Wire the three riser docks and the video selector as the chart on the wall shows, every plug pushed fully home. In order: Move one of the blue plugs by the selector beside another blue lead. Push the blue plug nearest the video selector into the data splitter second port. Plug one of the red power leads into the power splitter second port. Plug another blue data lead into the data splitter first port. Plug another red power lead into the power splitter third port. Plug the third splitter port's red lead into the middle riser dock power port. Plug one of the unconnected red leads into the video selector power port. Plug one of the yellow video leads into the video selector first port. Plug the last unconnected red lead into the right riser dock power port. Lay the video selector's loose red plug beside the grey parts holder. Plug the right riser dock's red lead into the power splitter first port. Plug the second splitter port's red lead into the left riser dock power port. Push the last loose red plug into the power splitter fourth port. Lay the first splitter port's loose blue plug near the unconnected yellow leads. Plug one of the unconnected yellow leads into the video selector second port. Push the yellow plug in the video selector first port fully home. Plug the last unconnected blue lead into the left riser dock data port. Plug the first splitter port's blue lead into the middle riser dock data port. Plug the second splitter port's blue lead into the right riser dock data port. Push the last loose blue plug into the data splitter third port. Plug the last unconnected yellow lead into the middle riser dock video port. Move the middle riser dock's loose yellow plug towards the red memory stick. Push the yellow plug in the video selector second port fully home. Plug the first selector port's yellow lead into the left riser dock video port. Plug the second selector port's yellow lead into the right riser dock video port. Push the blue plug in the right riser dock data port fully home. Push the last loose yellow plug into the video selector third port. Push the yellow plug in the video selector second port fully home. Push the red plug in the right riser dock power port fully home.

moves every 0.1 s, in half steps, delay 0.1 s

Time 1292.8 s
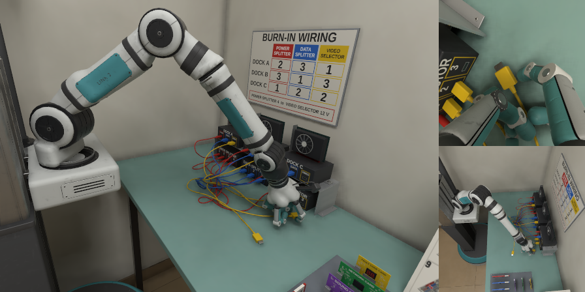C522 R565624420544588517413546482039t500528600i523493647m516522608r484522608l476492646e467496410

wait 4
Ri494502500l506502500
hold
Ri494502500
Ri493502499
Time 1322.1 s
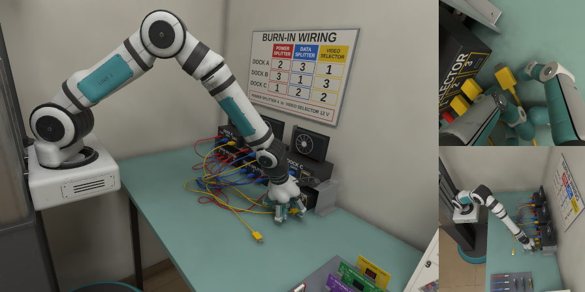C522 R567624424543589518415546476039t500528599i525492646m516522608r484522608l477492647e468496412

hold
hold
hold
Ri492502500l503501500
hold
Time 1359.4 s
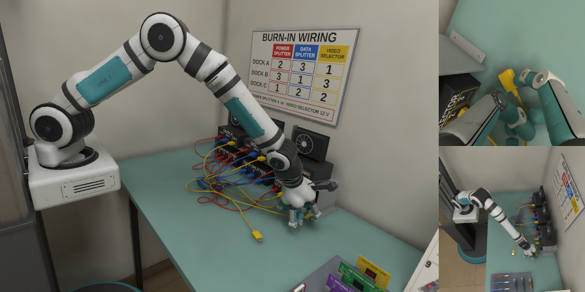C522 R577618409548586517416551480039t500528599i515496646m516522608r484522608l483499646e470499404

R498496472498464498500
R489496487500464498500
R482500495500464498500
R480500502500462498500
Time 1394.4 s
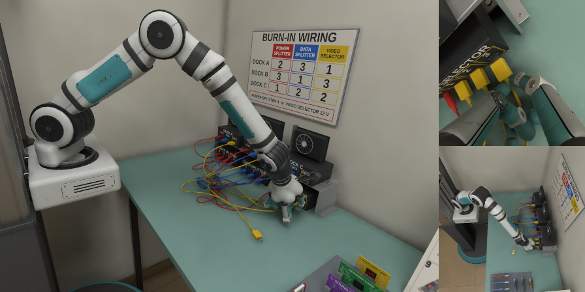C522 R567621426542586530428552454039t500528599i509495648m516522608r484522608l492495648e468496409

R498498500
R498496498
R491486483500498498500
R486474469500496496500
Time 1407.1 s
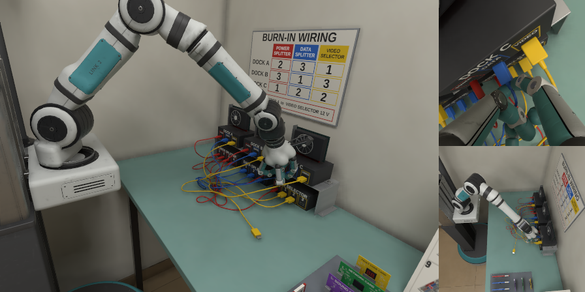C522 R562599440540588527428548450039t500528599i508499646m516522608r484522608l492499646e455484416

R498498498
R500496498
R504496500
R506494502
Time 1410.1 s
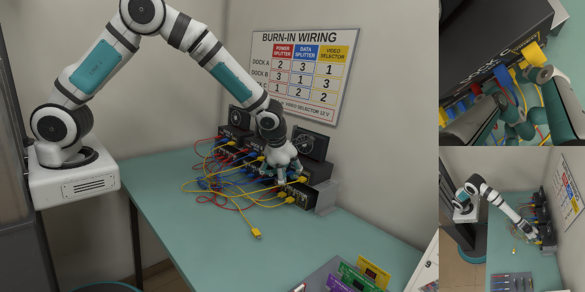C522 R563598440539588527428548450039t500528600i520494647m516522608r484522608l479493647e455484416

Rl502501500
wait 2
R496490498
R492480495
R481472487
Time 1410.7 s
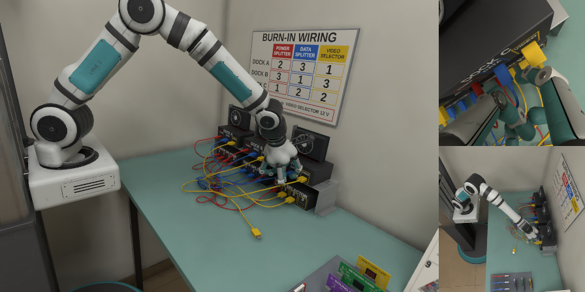C522 R562597439539588527428548450039t500528600i519494647m516522608r484522608l481494647e454483416

R470466478502504500500
R449458464513524493500
R434456451523546486500
R440472449523554486500
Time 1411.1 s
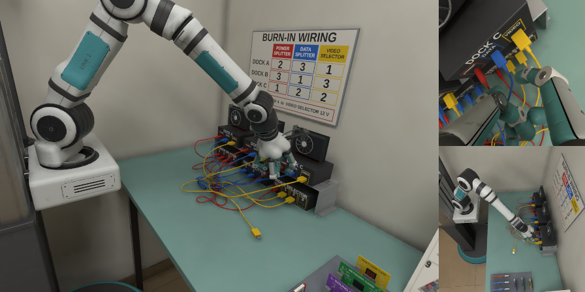C522 R552588432549583527423556468039t500528600i519494647m516522608r484522608l481494647e440474413

R454494455517554491500
R467506463512550495500
R474508470508544495500
R476510474506540498500
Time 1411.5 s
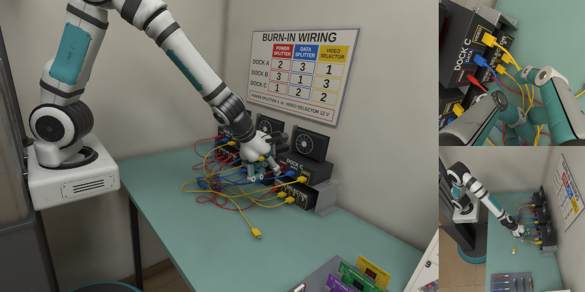C522 R545588423562577514422562504039t500528599i519494647m516522608r484522608l481494647e431470413

R476512476504536500500
R478512480502532502500
R480514481500530500500
R478516480500534502500
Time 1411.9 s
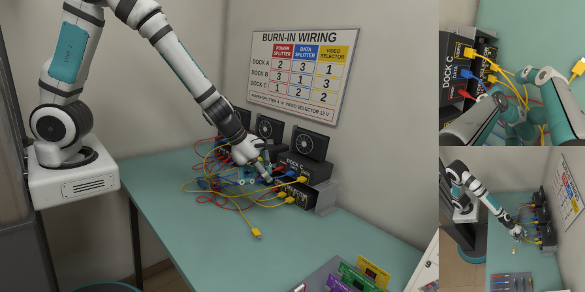C522 R540591418563577499425561525039t500528600i519494647m516522608r484522608l481494647e429469414

R476520478500538502500
R474524476500542506500
R474530476499548510500
R474534478499552516500
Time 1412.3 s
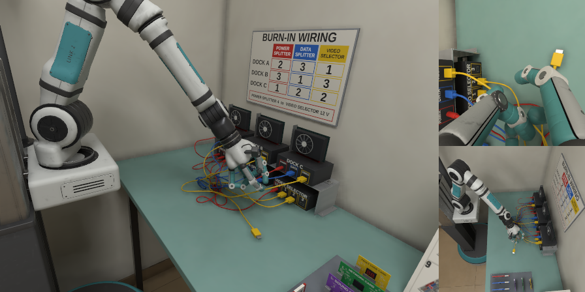C522 R534596413557580480435558549039t500528599i519494647m516522608r484522608l481494647e432470416

R474540482500552520500
R479542488502552524500
R486546497506554526500
R492544505508550523500
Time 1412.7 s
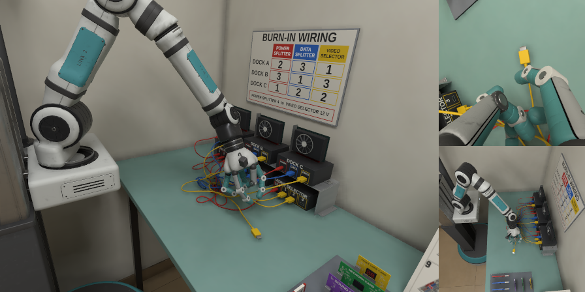C522 R529606410530588464450547573039t500528600i519494647m516522608r484522608l481494647e443476420

R494536506505536514500
R494522504502520504500
R496508500500510500500
R498500500
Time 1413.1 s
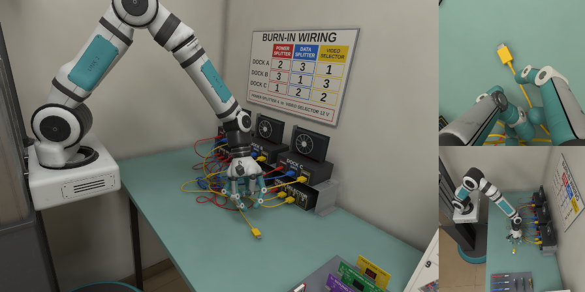C522 R528612411518591461463543582039t500528599i519494647m516522608r484522608l481494647e449480422

hold
hold
Ri504499500l496499500
hold
hold
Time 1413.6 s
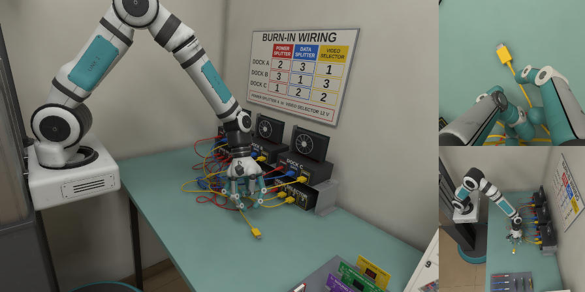C522 R528612411518590461463543582039t500528600i521493646m516522608r484522608l479493646e449480422

hold
hold
hold
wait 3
R505516482492494495500
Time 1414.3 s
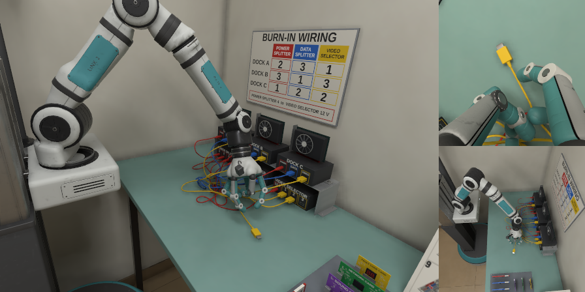C522 R528612411518590461463543582039t500528600i523493647m516522608r484522608l477493647e449480422

R509534465483488489500
R511540459479486490500
R511538461481486489500
R506534475487492493500
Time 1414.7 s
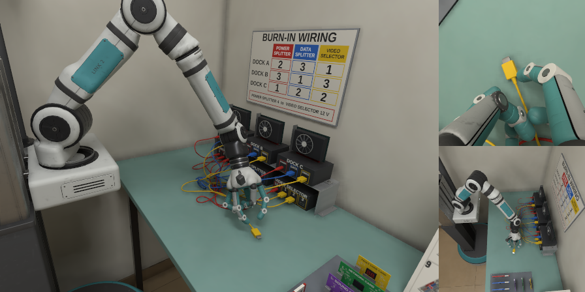C522 R531620403528583452459556572039t500528600i523493647m516522608r484522608l477493647e455485422

R501526492
R500518498
R498512498
R498506498
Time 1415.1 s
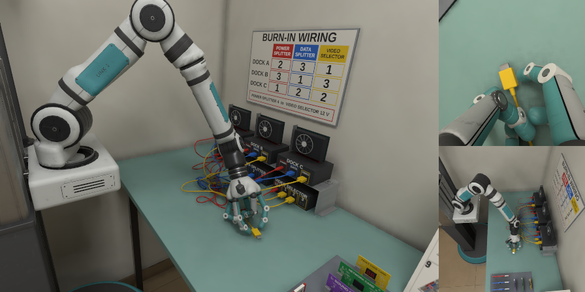C522 R531624402529581450459558570039t500528599i523493647m516522608r484522608l477493647e459488423

hold
hold
hold
Ri494502500l504501500
hold
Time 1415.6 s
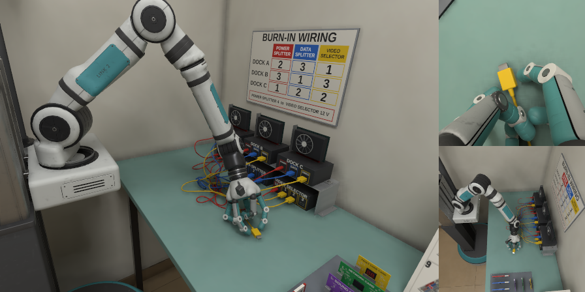C522 R531625402529581450459558570039t500528600i522493647m516522608r484522608l478493647e459488423

hold
hold
hold
hold
hold
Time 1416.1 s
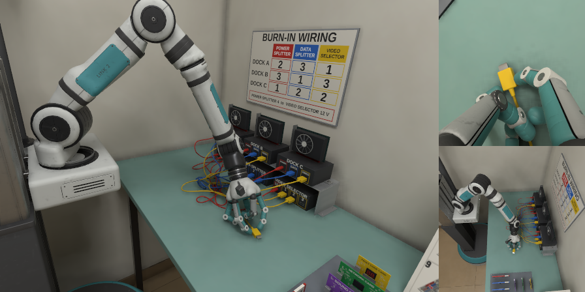C522 R531625402529581450459558570039t500528600i517495647m516522608r484522608l480494647e459488423

hold
hold
Ri485505493l512504497
Ri482506490l517505491
Ri482505488l519506489
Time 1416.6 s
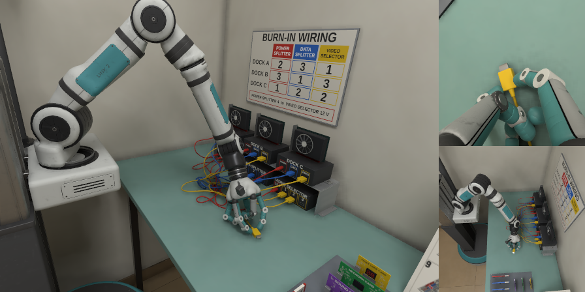C522 R531624402529581450459558570039t500528599i514497646m516522608r484522608l482495647e459488423

Ri481503488
Rl518503490
hold
hold
hold
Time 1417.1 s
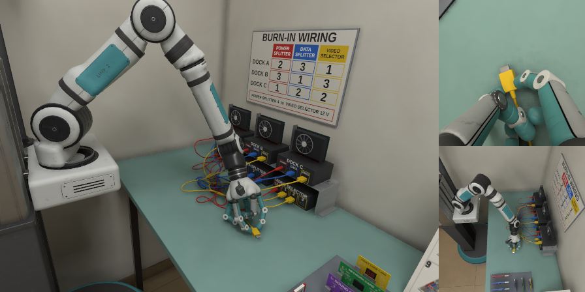C522 R531624402529581450459558570039t500528600i514498645m516522608r484522608l483497646e459488423

hold
R500492500
R500484498500498500500
R504478494500490500500
R509476487500482500500
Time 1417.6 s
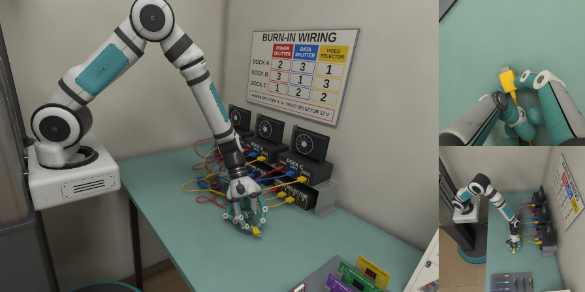C522 R531623402530581450457558569039t500528599i514499645m516522608r484522608l482497646e457486422

R515478487502480500500
R517478487502478500500
R519478486500478500500
R519480488500480500500
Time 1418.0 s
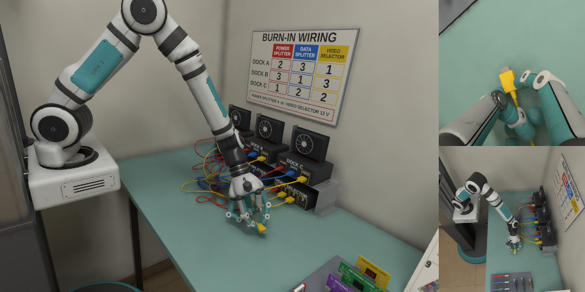C522 R535618399537582456447557562039t500528600i514499645m516522608r484522608l482498646e454483418

R511486493502486500500
hold
hold
hold
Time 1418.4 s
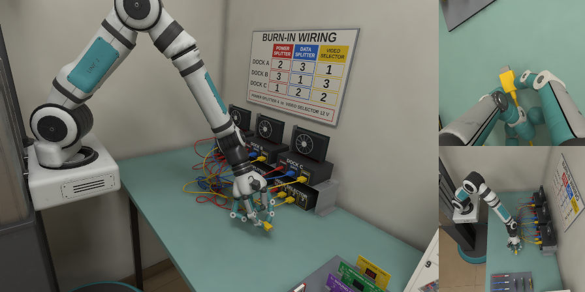C522 R538616398541582460442557558039t500528599i514499645m516522608r484522608l482498646e453482417

R517488493500482500500
R537480485502462502500
R541480483502454504500
R539484489502454502500
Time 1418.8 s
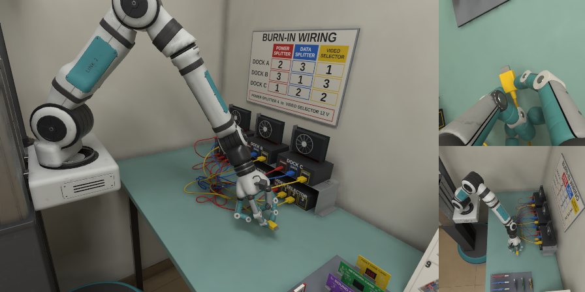C522 R543614396546583469431556547039t500528599i514499645m516522608r484522608l482498646e451481413

R538490495502456498500
R536494499502458494500
R534498503502458496500
R531500506500458498500
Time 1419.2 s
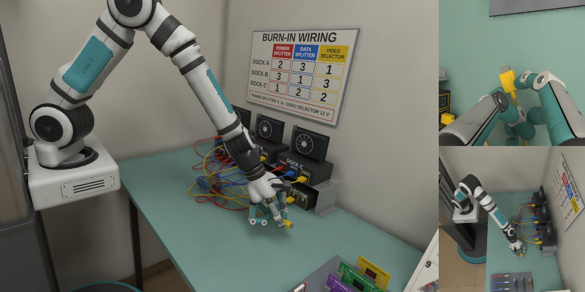C522 R552612396555582486421557522039t500528600i514499645m516522608r484522608l482498646e453482408

R527500506500462498500
R521500506500468496500
R521500508502472494500
R521504512502466496500
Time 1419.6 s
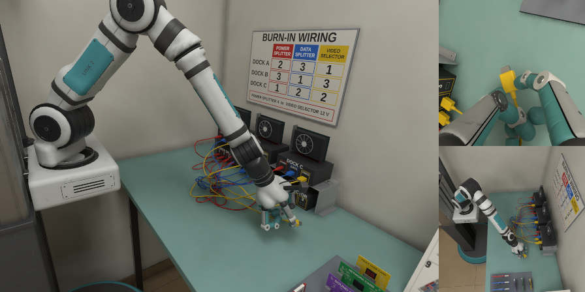C522 R558613398558582501418558500039t500528599i514499645m516522608r484522608l482498646e456485405

R525506514500458498500
R524506518498454502500
R520508524496452504500
R516512529498452502500
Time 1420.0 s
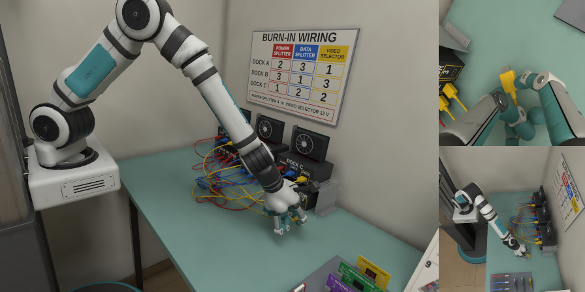C522 R563615403554582519422557473039t500528600i514499645m516522608r484522608l482498646e461490402

R515514533502454498500
R513514543504456496500
R514514551504460494500
R509510537502474494500
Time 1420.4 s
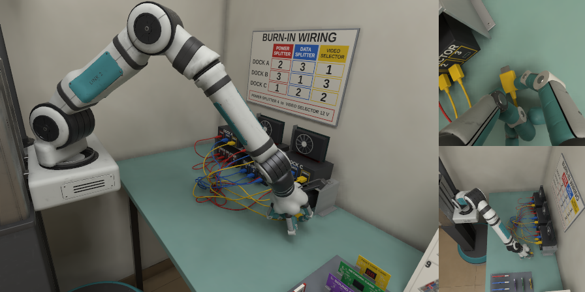C522 R566619412545581537437558449039t500528599i514499645m516522608r484522608l482498646e467497401

R503502516502490498500
hold
hold
R499502516502498500500
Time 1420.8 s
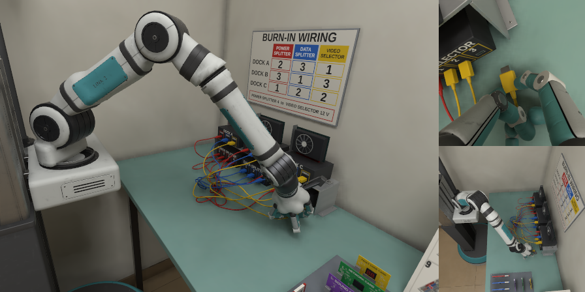C522 R568620415544580541442560445039t500528600i514499645m516522608r484522608l482498646e468498401

R503504534502494500500
R503504542502492500500
R503502540502494500500
R505500532
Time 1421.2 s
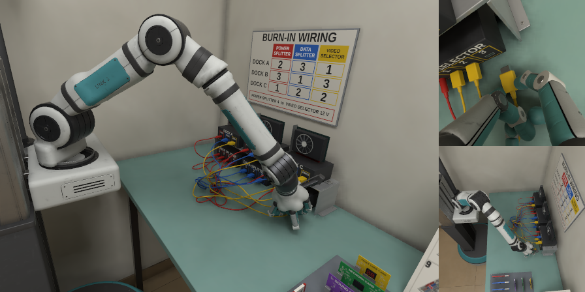C522 R569621422542580544444560443039t500528599i514499645m516522608r484522608l482498646e470500404

R506500524
R507500513
R507498509
hold
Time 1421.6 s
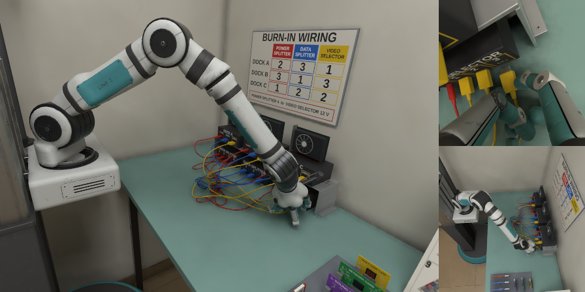C522 R570621427541580544444561443039t500528600i514499645m516522608r484522608l482498646e471501406

hold
hold
hold
hold
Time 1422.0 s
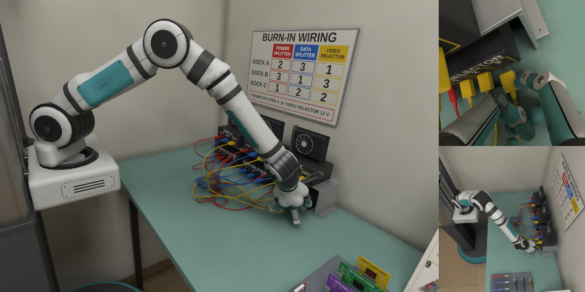C522 R571621427541579544445561443039t500528599i514499645m516522608r484522608l482498646e471501406

hold
hold
hold
R500498502
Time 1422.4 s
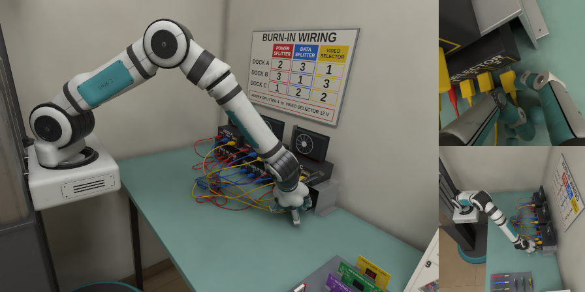C522 R571621427542579544445561443039t500528600i514499645m516522608r484522608l482498646e471501406

R502500504500498500500
R502500504
R500498502
R500496502
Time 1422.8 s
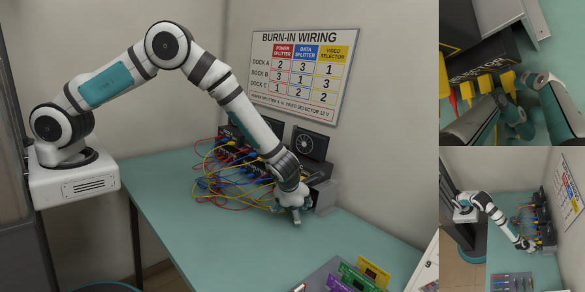C522 R571621428541579545445561443039t500528600i514499645m516522608r484522608l482498646e472502406

R500498502
R500498502
hold
R500498502
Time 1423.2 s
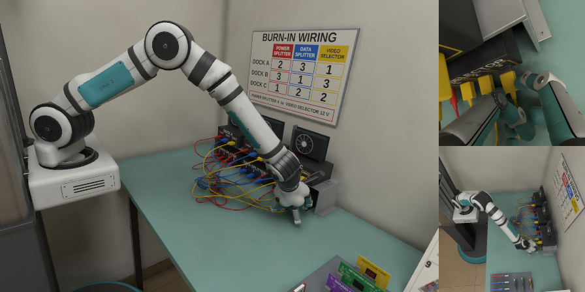C522 R572621428541579545445561443039t500528599i514500645m516522608r484522608l482498646e472502406

hold
R500498502
R502498502
R502498502
R502498504
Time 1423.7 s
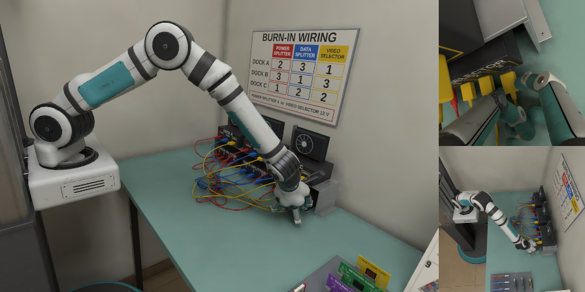C522 R572621429541579545445561442039t500528600i514500644m516522608r484522608l482499646e472502406

hold
R502498502
hold
hold
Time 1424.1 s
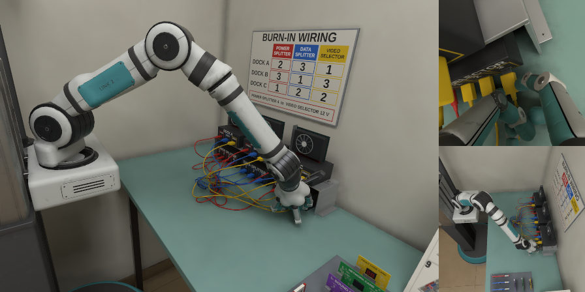C522 R572621429541579545445561442039t500528599i513501644m516522608r484522608l482499646e472502406

R502498502
R504498504
R506498504
R506496504
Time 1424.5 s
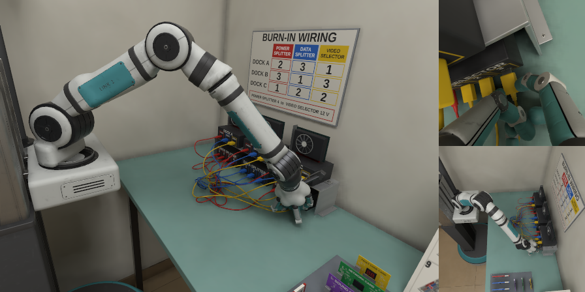C522 R573621429541579545445561442039t500528600i513502644m516522608r484522608l482500646e472502406

R506496504
R506498504
R506500504
R506500506
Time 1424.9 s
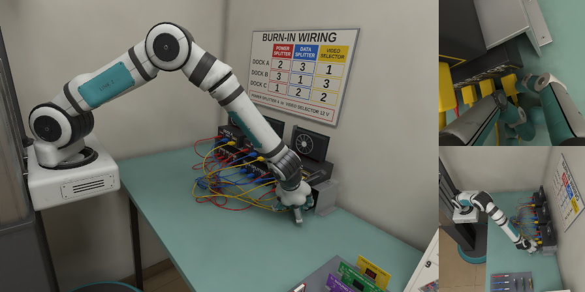C522 R573621429541579545445561442039t500528599i513503643m516522608r484522608l481502646e472503406

R506500506
R506498506
R506498504
hold
